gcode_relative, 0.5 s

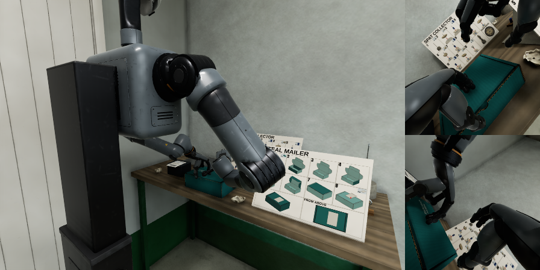R 522 -42 166, 72 18 -67, 51 52 69, 76, tips 17 0 124, 28 93 125, 6 93 125, -13 40 66. L 497 83 96, 6 -1 -100, -97 23 -6, 65, tips 16 -7 124, 27 -88 125, 6 -91 124, -13 -41 66. Base. Camera -345 -585 501, 77 61 -18, 62 -78 -1

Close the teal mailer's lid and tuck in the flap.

T1 G91 G1 X0.0 Y-0.6 Z0.7 A0.0 B0.0 C0.0 S76.1
T2 G91 G1 X-0.8 Y-0.1 Z-2.2 A0.5 B2.8 C-0.1 S60.7
T2 M100 (index) 0.3 2.4 0.4
T2 M100 (middle) 0.0 3.1 0.3
M100 (base) -0.1 0.0 0.1
